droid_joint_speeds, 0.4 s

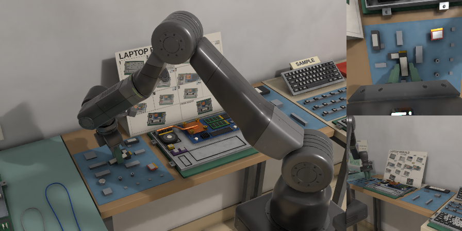R joints -45 57 71 -10 60 139, 532 334 21, 3 -20 -98, -100 -3 -2, 26. Torso joints 433. Base. Camera -507 653 835, 76 -38 -52, -45 -89 -1

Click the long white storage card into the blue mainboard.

[0.00, 0.00, 0.00, 0.00, 0.00, 0.00, 1.00, 0.000, 0.000, 0.000, 0.000]
